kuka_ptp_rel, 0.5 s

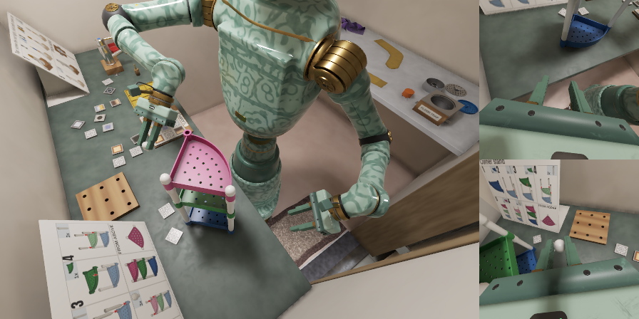R joints 92 32 -99 124 57 -87 -69, 496 -48 250, 74 24 -63, 31 -95 -1, 21. L joints -28 31 40 122 -126 93 -84, 310 392 118, 53 -49 -69, -71 -70 -5, 40. Torso joints 404. Base. Camera 587 415 754, -41 -38 -83, -71 70 3

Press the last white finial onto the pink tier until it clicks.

R: PTP_REL {A1 12.60, A2 -12.50, A3 4.96, A4 3.47, A5 20.80, A6 -14.33, A7 14.47}
R: GRIP(11.6)
